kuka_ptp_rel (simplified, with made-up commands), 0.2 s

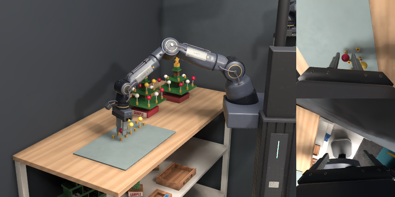R joints -24 9 5 103 -18 79 35, 357 -118 360, 0 0 -100, 0 -100 0, 110. L joints 97 52 -35 57 41 58 0, -163 744 58, -5 5 -100, 75 66 -1, 37. Torso joints 572. Base. Camera -2098 464 962, 93 7 -35, 8 -100 0

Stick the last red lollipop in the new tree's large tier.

L: PTP_REL {A1 -0.06, A2 -0.03, A3 0.00, A4 0.09, A5 -0.01, A6 -0.06, A7 0.01}
L: GRIP(21.2)
